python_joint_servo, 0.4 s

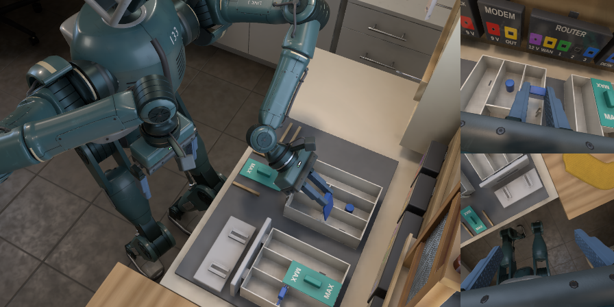R joints 135 46 -102 105 -55 102 -121, 379 -198 343, 0 1 -100, 0 -100 -1, 110. L joints 114 11 -131 102 -132 71 122, 582 86 140, 81 21 -55, 24 -97 -1, 23. Torso joints 367. Base. Camera 810 -496 1108, -40 43 -81, 73 68 0
right.servo_j([2.349, 0.811, -1.788, 1.835, -0.960, 1.772, -2.111])
right.gripper.move(0.110)
left.servo_j([1.984, 0.188, -2.282, 1.784, -2.309, 1.231, 2.137])
left.gripper.move(0.023)
torso.move(0.367)
base.move(0.000, 0.000, 0.000)

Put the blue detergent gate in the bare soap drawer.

left.servo_j([1.969, 0.193, -2.288, 1.785, -2.326, 1.230, 2.148])
left.gripper.move(0.000)
